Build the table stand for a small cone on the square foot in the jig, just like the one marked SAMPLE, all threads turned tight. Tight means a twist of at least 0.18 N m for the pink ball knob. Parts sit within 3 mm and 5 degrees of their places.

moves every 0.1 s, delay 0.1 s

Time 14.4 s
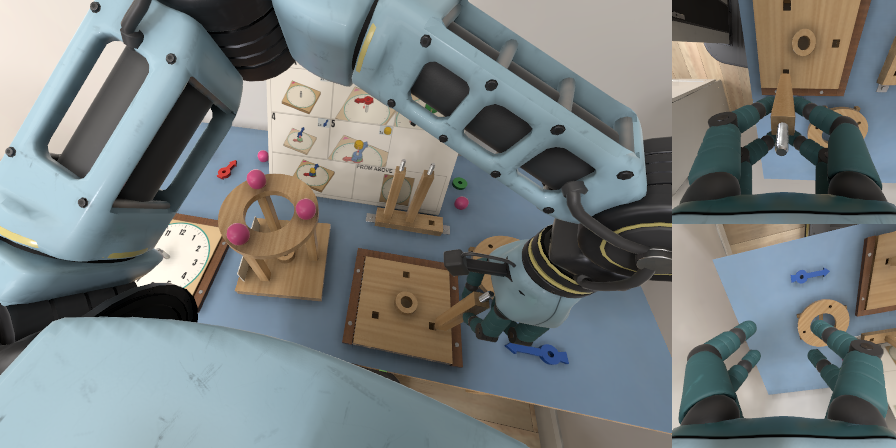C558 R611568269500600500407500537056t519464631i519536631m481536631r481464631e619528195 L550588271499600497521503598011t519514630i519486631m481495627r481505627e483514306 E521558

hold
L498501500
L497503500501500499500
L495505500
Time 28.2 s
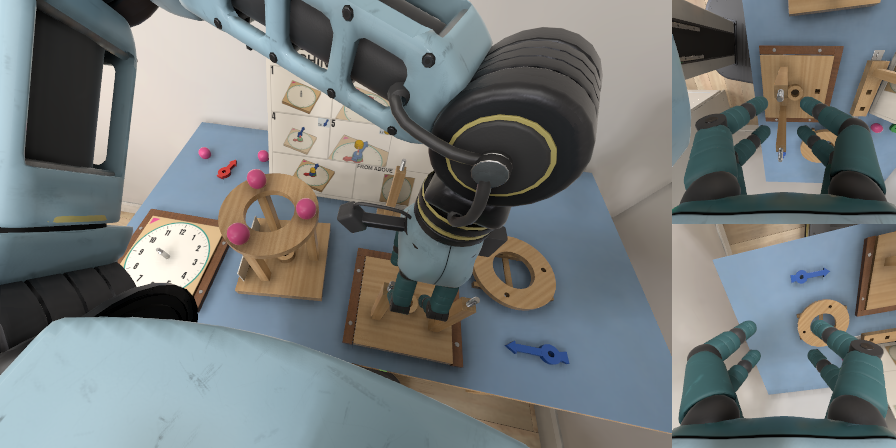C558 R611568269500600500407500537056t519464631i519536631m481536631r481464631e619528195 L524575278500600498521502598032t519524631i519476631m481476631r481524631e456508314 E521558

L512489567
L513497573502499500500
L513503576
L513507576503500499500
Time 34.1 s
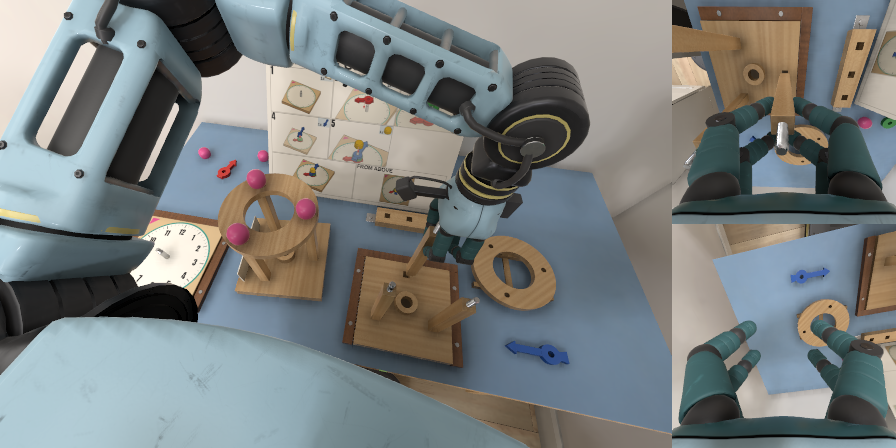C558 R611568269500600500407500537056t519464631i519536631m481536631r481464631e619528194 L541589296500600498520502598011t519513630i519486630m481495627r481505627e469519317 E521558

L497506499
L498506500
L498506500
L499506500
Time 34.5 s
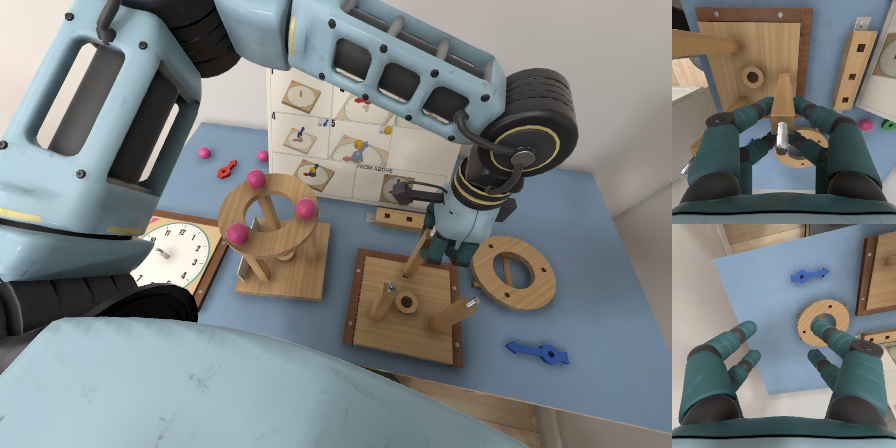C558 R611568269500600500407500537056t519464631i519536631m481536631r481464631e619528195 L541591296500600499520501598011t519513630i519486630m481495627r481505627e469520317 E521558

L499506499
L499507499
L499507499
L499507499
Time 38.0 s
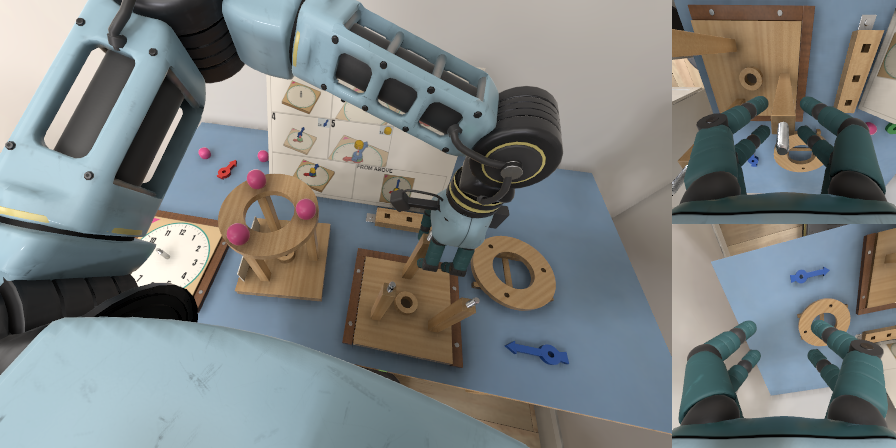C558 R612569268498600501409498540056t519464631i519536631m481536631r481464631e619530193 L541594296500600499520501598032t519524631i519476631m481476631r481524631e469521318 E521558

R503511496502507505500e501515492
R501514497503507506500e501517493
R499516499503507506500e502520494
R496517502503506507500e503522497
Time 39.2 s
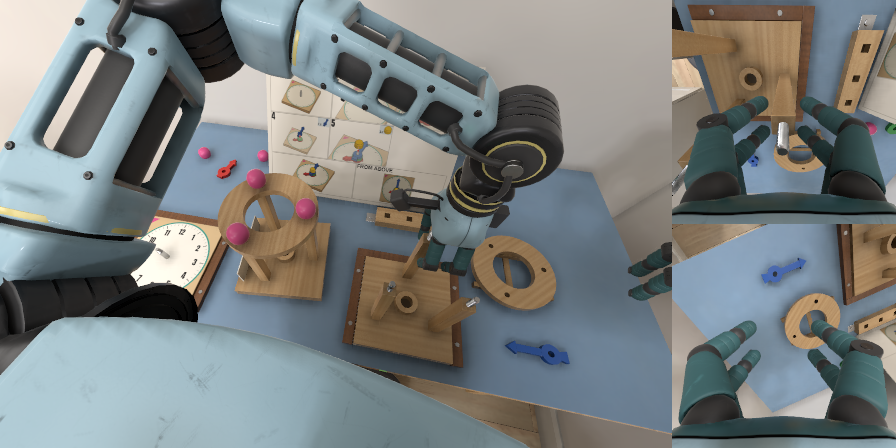C558 R607583273481598509417479552056t519464631i519536631m481536631r481464631e622546194 L540594296500600499520501598032t519524631i519476631m481476631r481524631e469521318 E521558

R484509514498498498500e505497520 Le501500499
R487507513498498495500e503492519
R490506511497498493500e503487518
R494505508497499492500e502483516 Le501499499
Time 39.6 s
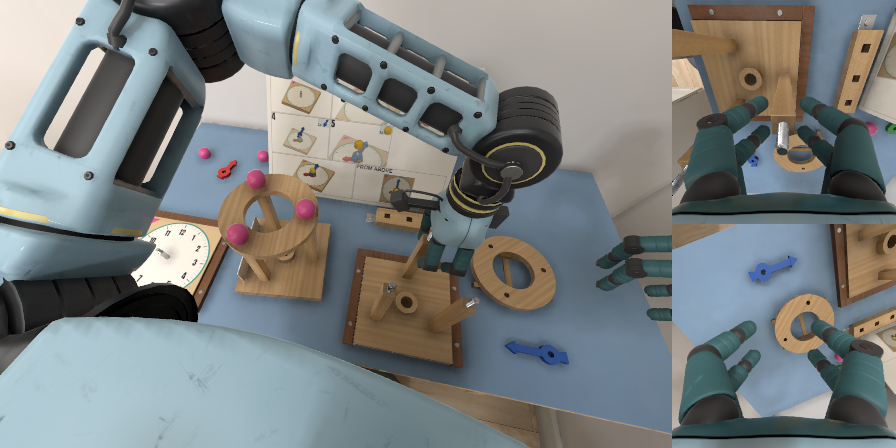C558 R602586278480598507416480550056t519464631i519536631m481536631r481464631e623547199 L540594296500600499520501598032t519524631i519476631m481476631r481524631e469521318 E521558

R498504504497500492500e500482512
R502502502497501492500e500483507
R505501500497502492500e499483506
R506500498497503492500e498482505
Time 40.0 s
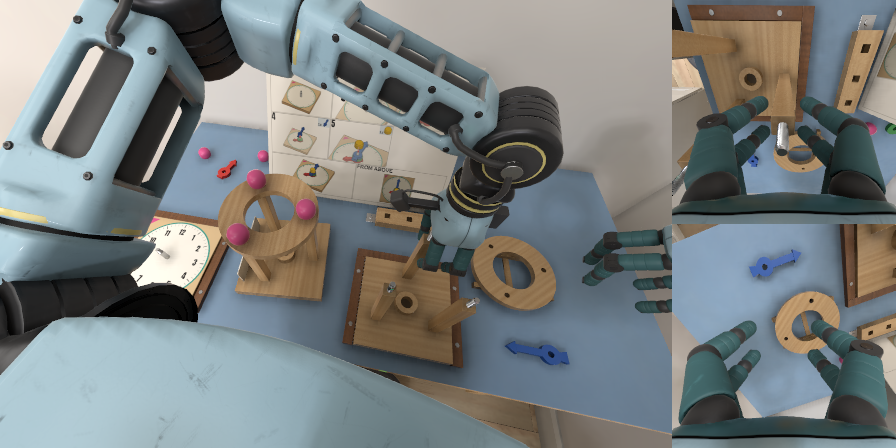C558 R601588280489599503414488550056t519464631i519536631m481536631r481464631e624542204 L540594296500600499520501598032t519524631i519476631m481476631r481524631e469520317 E521558

R507500498498503493500e498484502
R507499497498503493500e498486502
R507499497e498489500
R505499497499502496500e499493499
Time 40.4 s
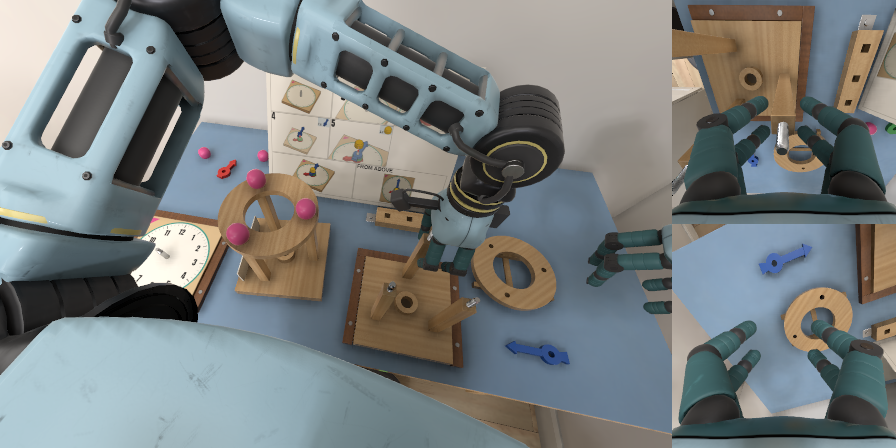C558 R604588279496600501415496553056t519464631i519536631m481536631r481464631e623537204 L541594296500600499520501598032t519524631i519476631m481476631r481524631e469520317 E521558

R503499498e499495500
hold
hold
R499499499500500499500
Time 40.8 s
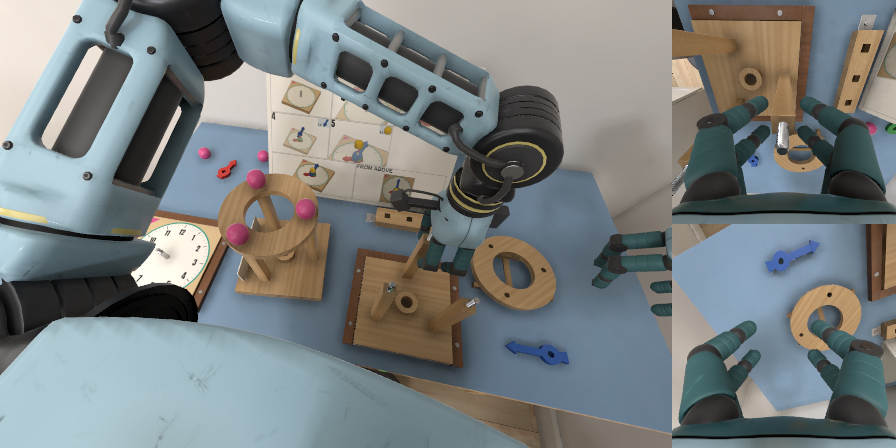C558 R605588279499600500416499554056t519464631i519536631m481536631r481464631e623535204 L541594296500600499520501598032t519524631i519476631m481476631r481524631e469520317 E521558

hold
hold
hold
R497510503500503500500 L499487500t500505500i500495500m500495500r500505500
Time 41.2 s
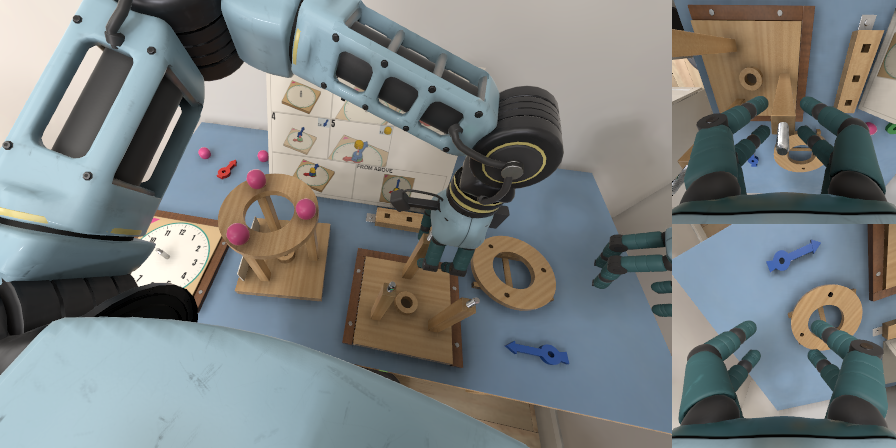C558 R605588279500600500416500554056t519464631i519536631m481536631r481464631e623535204 L540594296500600499520501598032t519524631i519476631m481476631r481524631e469520317 E521558

R494522507500507500500e502503509 L499473500
R488537516500512500500e503502521 L498456500
R483547523500514500500e503504533 L498446500
R483548525500512500500e502505537 L494446504500497500500
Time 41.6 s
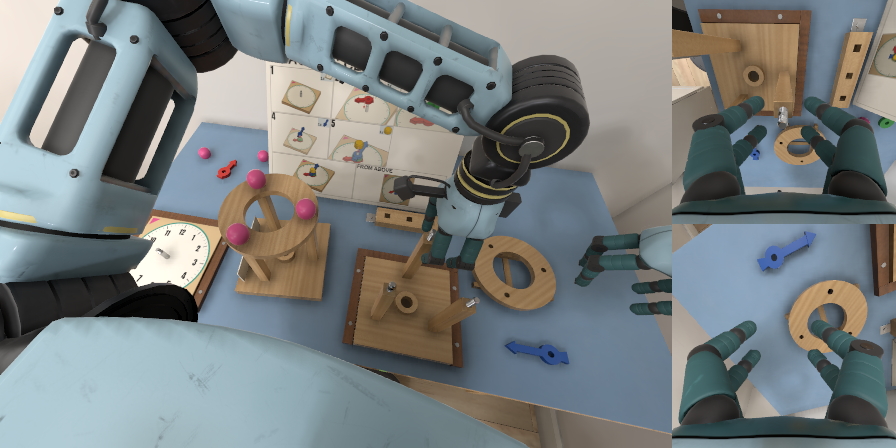C558 R604595282500600500420500560056t519464631i519536631m481536631r481464631e623535207 L540586296500600499520501598041t519529631i519472631m481472631r481528631e468518317 E521558

R487543523e502511532 L489452510500493500500
R492529515 L478461523500486500500
R495516508 L469470536500480500500
L461479547500475500500
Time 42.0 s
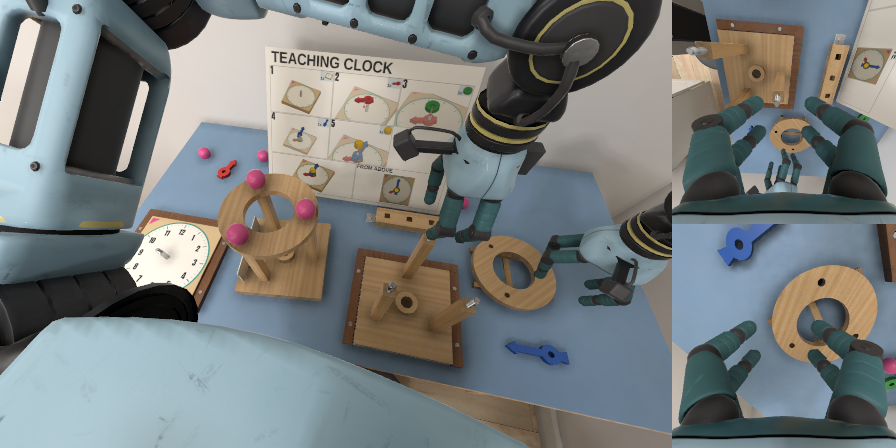C558 R600608288500600499425501567056t519464631i519536631m481536631r481464631e624537217 L537571300500600499512501599042t519529631i519471631m481471631r481529631e463512315 E521558

L457488553500472500500
L456494557501470501500
L456499559501470501500
L457501560501473501500
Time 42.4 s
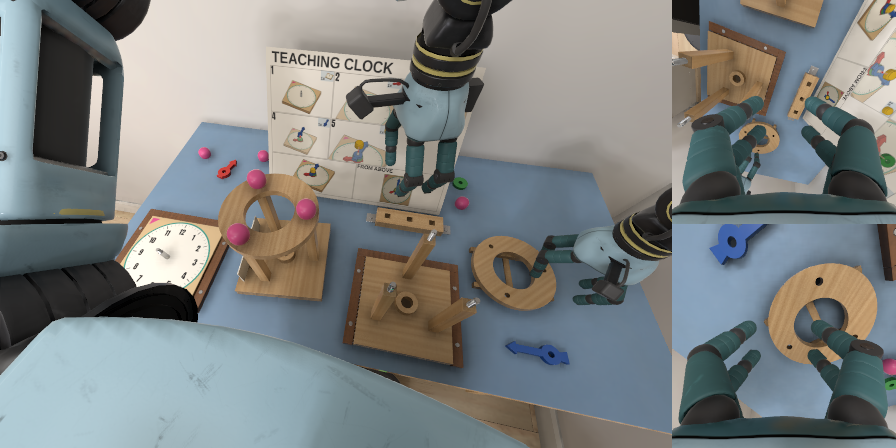C558 R600609289500600500426500567056t519464631i519536631m481536631r481464631e624538218 L525567316501600499483501599042t519529631i519471631m481471631r481529631e450512317 E521558

L457501561501477500500
L459498560501484500500
L462496556
L469495547
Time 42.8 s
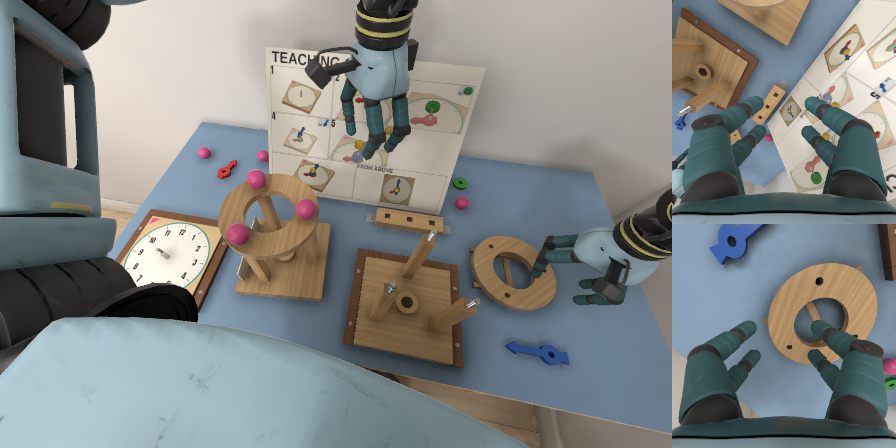C558 R600609289500600500426500567056t519464631i519536631m481536631r481464631e624538218 L513567334501600500461501592042t519529631i519471631m481471631r481529631e439515318 E521558

L476497536
L485499522
hold
hold
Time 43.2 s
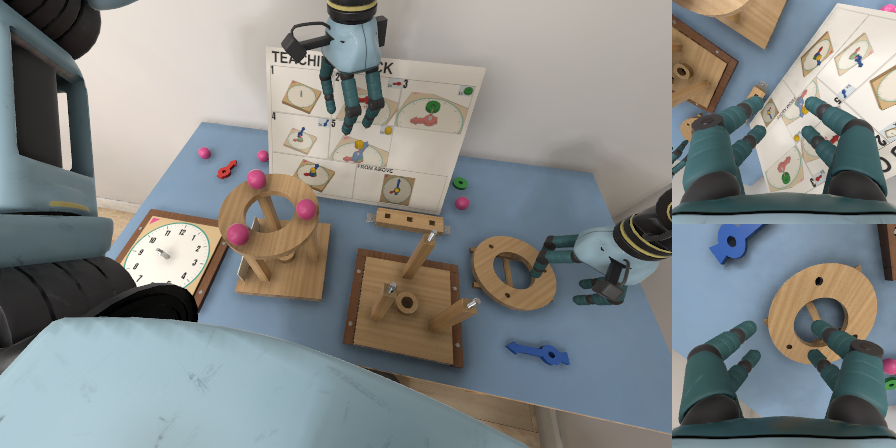C558 R600609289500600500426500567056t519464631i519536631m481536631r481464631e624538218 L506566346501600500459500591042t519529631i519471631m481471631r481529631e434517318 E521558

hold
L499499500
hold
R500501499
R500510499
R500520499
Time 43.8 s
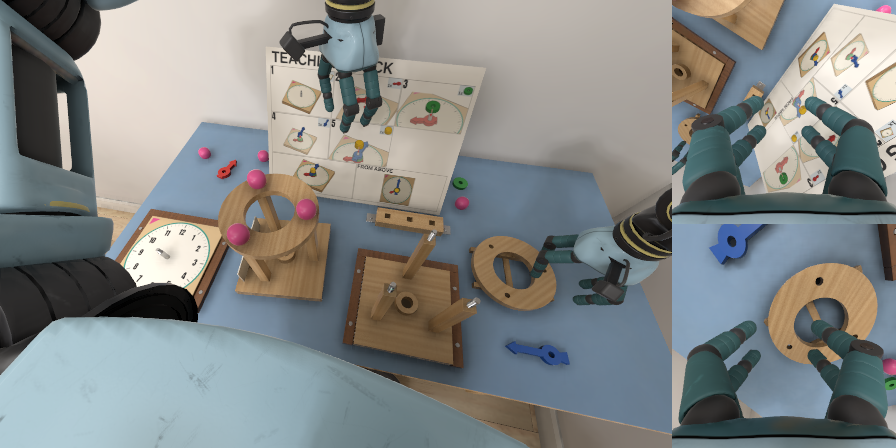C558 R600609289500600500426500567056t519464631i519536631m481536631r481464631e624538218 L506566346501600500459500591042t519529631i519471631m481471631r481529631e434517319 E521558

R500527499e501513506
R500529499
R500527499
R499524499
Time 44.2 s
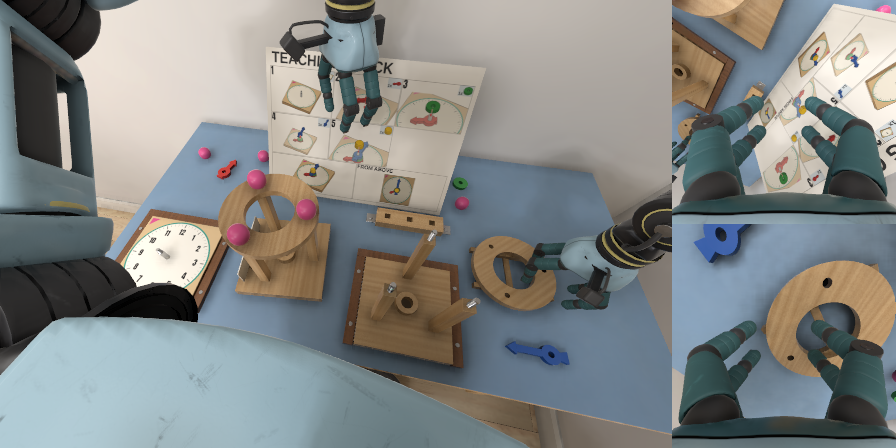C558 R600617289500600499426500567056t519464631i519536631m481536631r481464631e625541219 L506566346501600500459500591042t519529631i519471631m481471631r481529631e434517319 E521558

R499516499
R499509499
hold
Rt500506500i500494500m500494500r500506500
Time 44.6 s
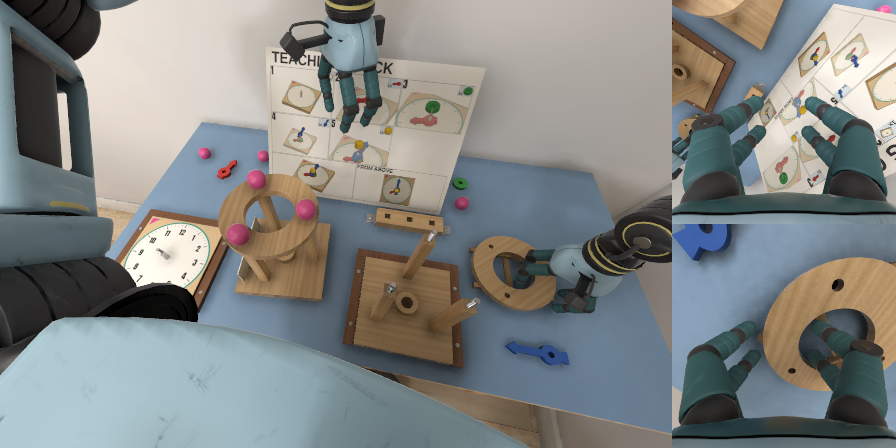C558 R600622289500600499426500567056t519464631i519536631m481536631r481464631e625543220 L506566346501600500459500591042t519529631i519471631m481471631r481529631e434517319 E521558

Rt500512500i500488500m500488500r500512500
Rt500512500i500488500m500488500r500512500
Rt500511500i500488500m500488500r500512500
Rt500505499i500490498m500491498r500509498
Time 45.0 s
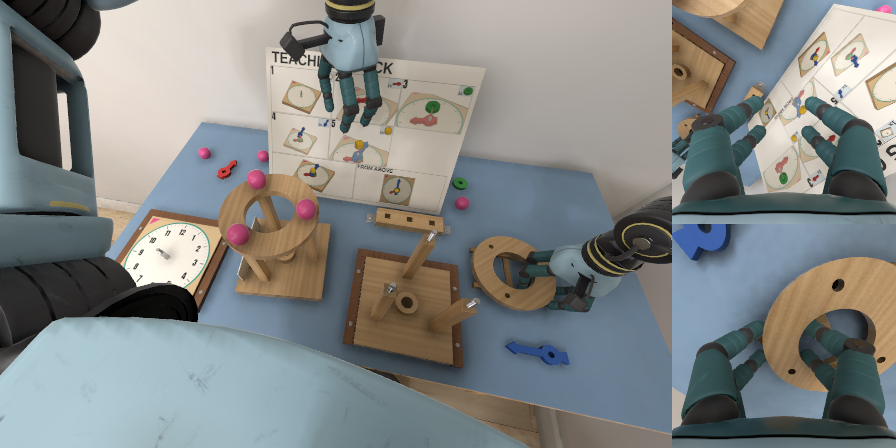C558 R600622289500600500426500567038t519474631i519528631m481527631r481473631e625543220 L506566346501600500459500591042t519529631i519471631m481471631r481529631e434517319 E521558

Rt500513495i500477492m500479492r500521492
Rt500521491i500466484m500467485r500533485
Rt500522491i500466484m500467484r500533484
Rt500522491i500466484m500466484r500533484
Rt500524490i500464482m500464482r500536482
hold
Rt499523491
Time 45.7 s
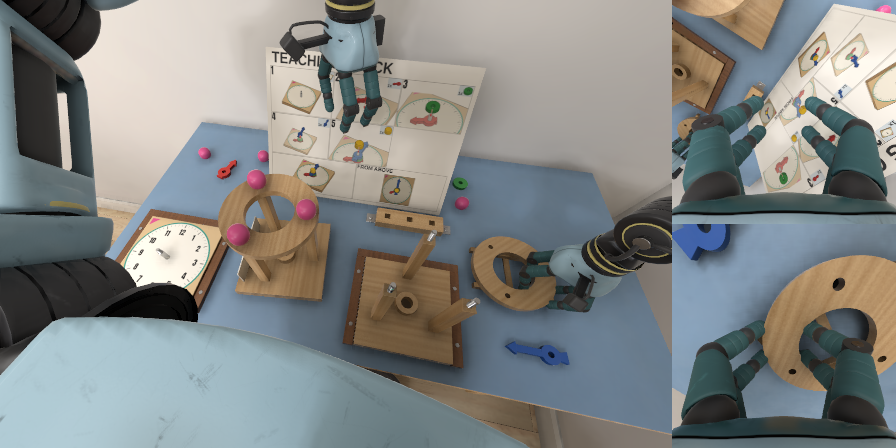C558 R600622289500600500426500567033t519476630i519525631m481525631r481476631e625543220 L506566346501600500459500591042t519529631i519471631m481471631r481529631e434517319 E521558

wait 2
R499485499
R499470499
R498450500
R497437501
R492429503e498481497
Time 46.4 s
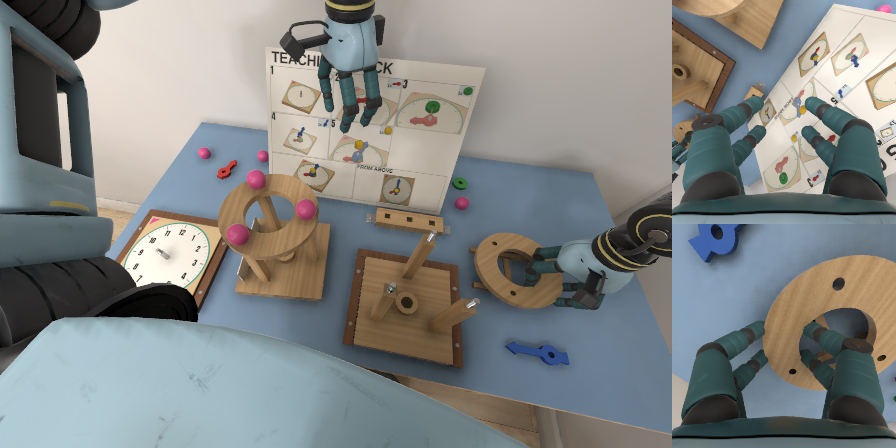C558 R600616288500600500426500567033t519476630i519525631m481525631r481476631e625542218 L506566346501600500459500591042t519529631i519471631m481471631r481529631e434517318 E521558

R485426505500499500500e496477505
R475428507500491500500e494473513
R465432508500480500500
R455438506499468500500
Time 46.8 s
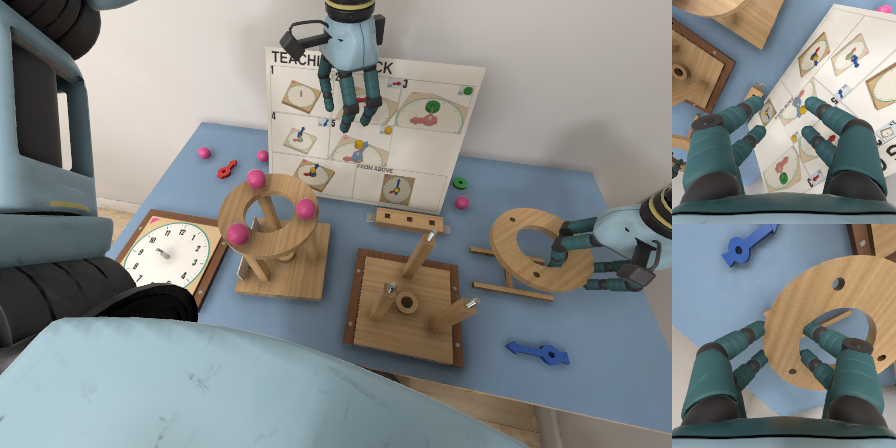C558 R597594290500600500424500566033t519476630i519525631m481525631r481476631e624536218 L506566346501600500459500591042t519529631i519471631m481471631r481529631e434517319 E521558

R447444504499458500500
R440452501499450501500
R434460498500445501500
R430469495500443502500e481476535
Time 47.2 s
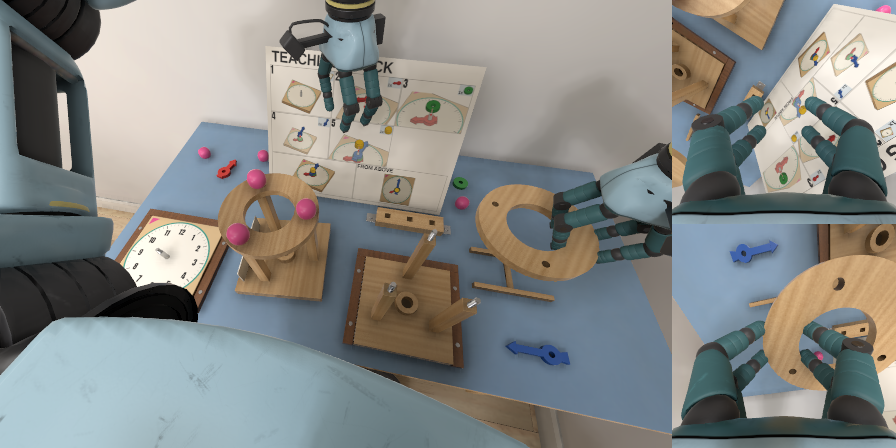C558 R583576292501600500406501533033t519476630i519525631m481525631r481476631e621527226 L506566346500600500459500591042t519529631i519471631m481471631r481529631e434517318 E521558

R426479493500443502500e479477537
R425490493499446502500
R427501493499450501500
R438512495500459501500
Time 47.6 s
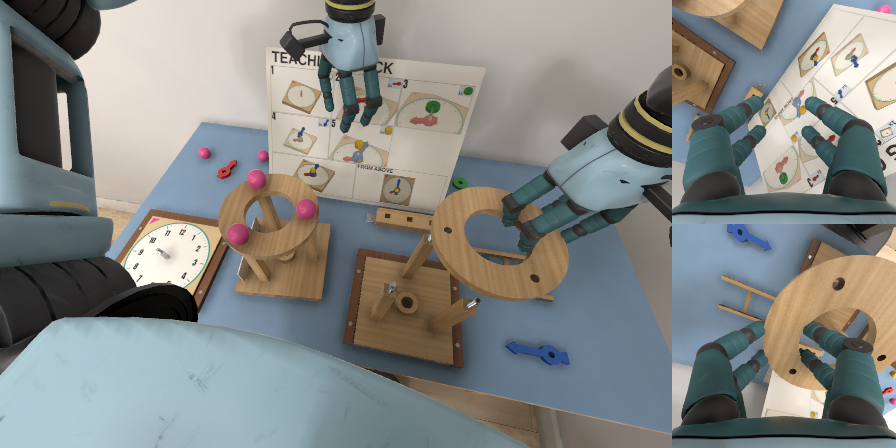C558 R562569291500600500403500475033t519476630i519525631m481525631r481476631e615520237 L506566346501600500459500591042t519529631i519471631m481471631r481529631e434517319 E521558

R453518497500469502500
R471516498500481502500
R485510499
hold
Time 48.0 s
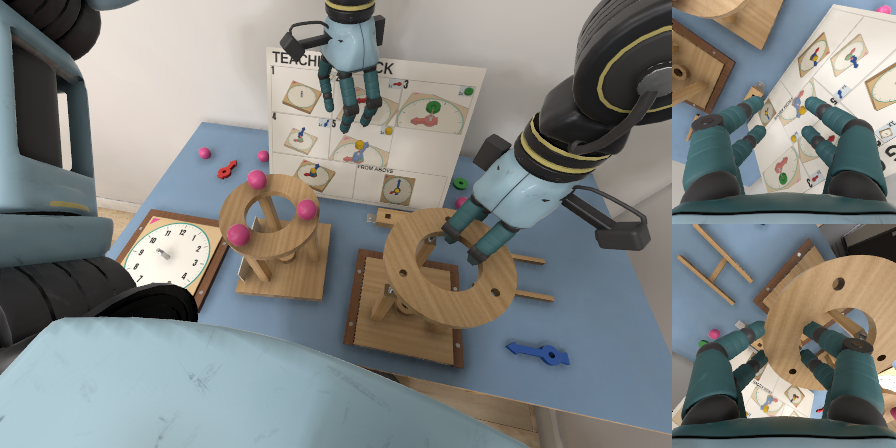C559 R546573290500600499419500441033t519476630i519525631m481525631r481476630e609519248 L506566346501600500459500591042t519529631i519471631m481471631r481529631e435517318 E521558

hold
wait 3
Rm500463481r500535483
hold
R501500499
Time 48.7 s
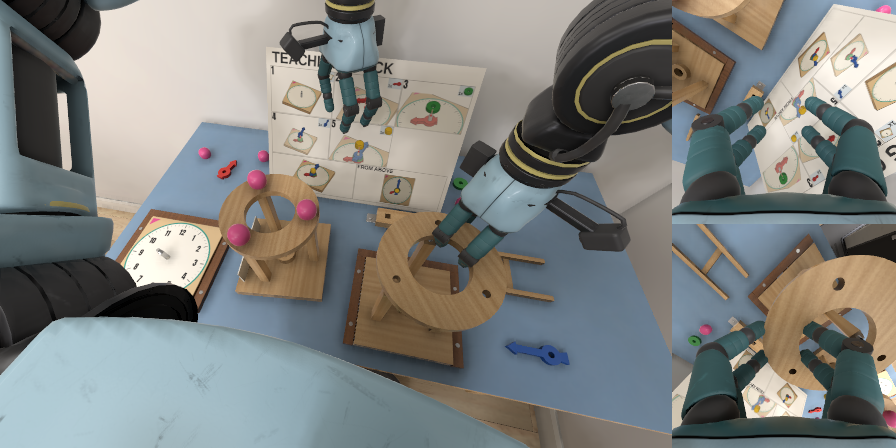C559 R544574290499600499421499438033t519476630i519525631m481525631r481476631e608519249 L506566346501600500459500591042t519529631i519471631m481471631r481529631e434517318 E521558

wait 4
R500500499
R500502499500501501500
R500505499
R500506499
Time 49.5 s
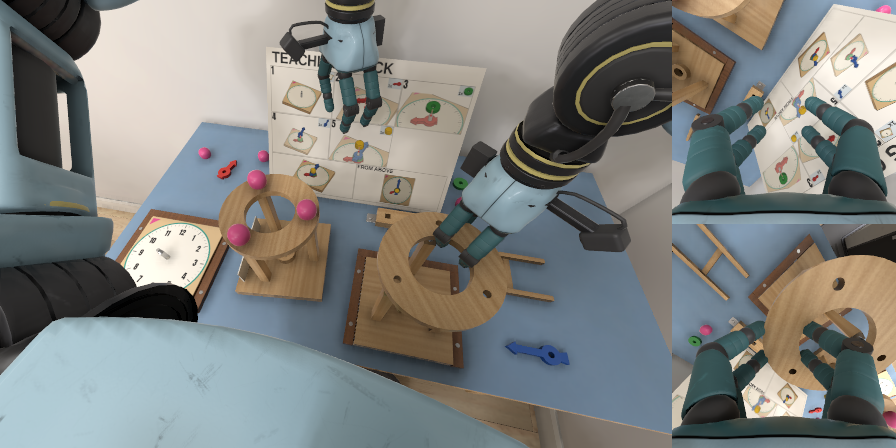C559 R544575290499600499421499438033t519476630i519525631m481525631r481476631e609520249 L506566346501600500459500591042t519529631i519471631m481471631r481529631e434517318 E521558

R500507499
R500507499
R500507499
R500507499
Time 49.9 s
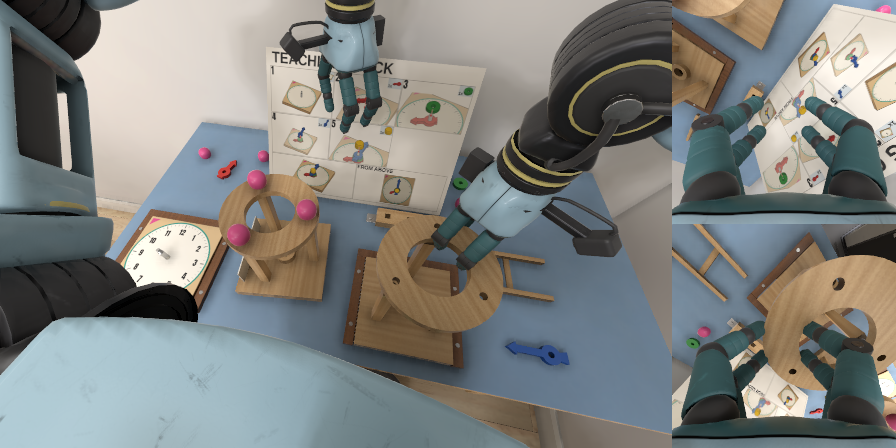C559 R544577290499600499421498439033t519476630i519525631m481525631r481476631e609521249 L506566346501600500459500591042t519529631i519471631m481471631r481529631e434517318 E521558

R500507499
R500507499
R500507499
R500507499
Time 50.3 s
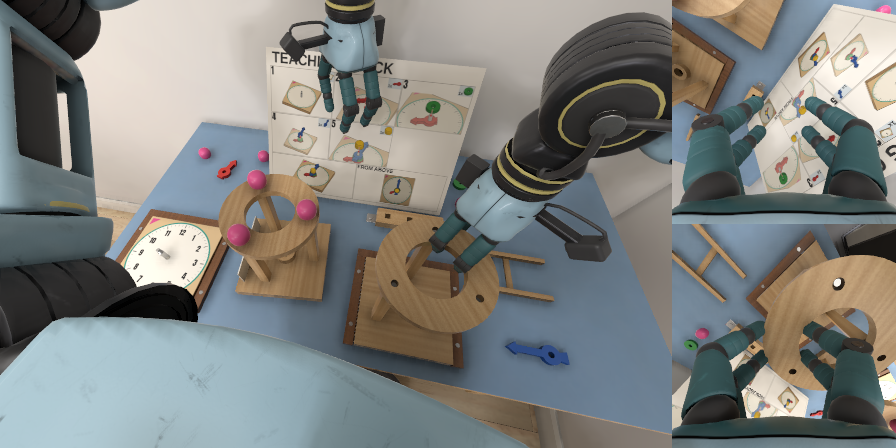C559 R544579290499600499421498439033t519476630i519525631m481525631r481476631e609521249 L506566346501600500459500591042t519529631i519471631m481471631r481529631e434517318 E521558

R500507499
R500507499
R499507499
R499507499
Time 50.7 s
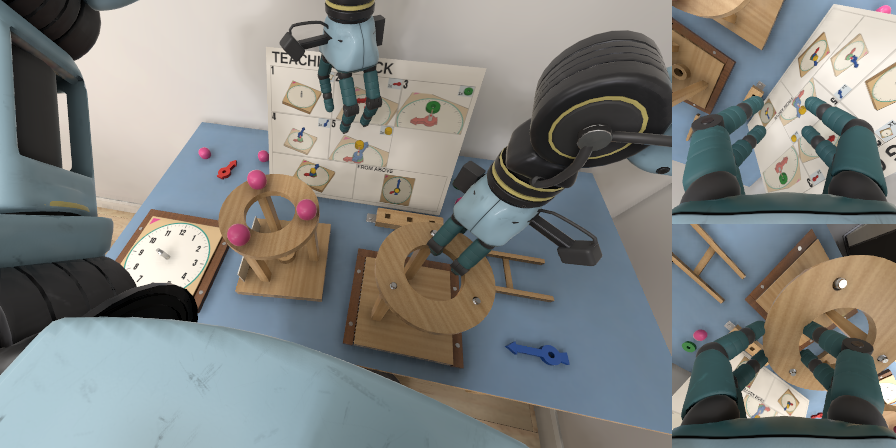C559 R544582290499600499421498439033t519476630i519525631m481525631r481476631e610522250 L506566346501600500459500591042t519529631i519471631m481471631r481529631e434517318 E521558

R500506499
R500503499
R500499499
hold
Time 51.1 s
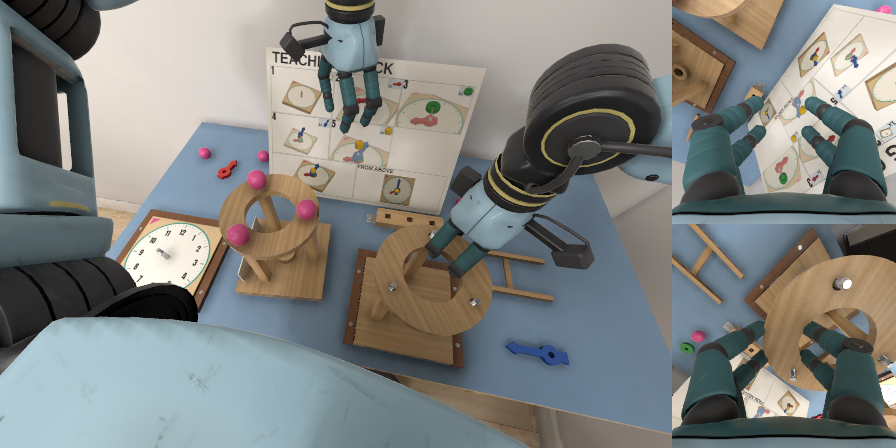C558 R544583290498600499421498439033t519476630i519525631m481525631r481476631e610523250 L506566346501600500459500591042t519529631i519471631m481471631r481529631e434517319 E521558

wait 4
R500500499t500518494i501470487m501469486r501529488
Rt500507498i500488496m500487496r500512496
Rt500499500i500501500m500501500r500499500
Rt500497500i500503500m500503500r500497500
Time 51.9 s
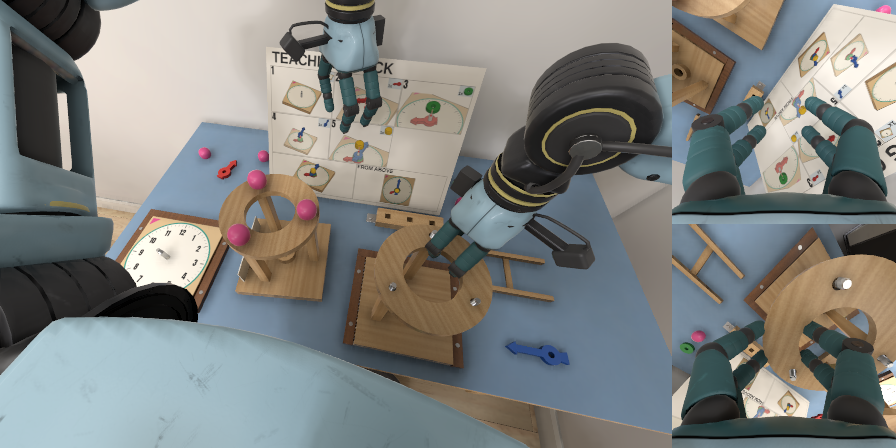C558 R544583290498600499421498439036t519474630i519526631m481526631r481475631e610523250 L506566346501600500459500591042t519529631i519471631m481471631r481529631e434517318 E521558

Rt500496500i500504500m500504500r500495500
Rt500491500i500509500m500509500r500491500
Rt500491501i500509500r500491500
Rt500495501i500506500m500505500r500494500
Ri500502500
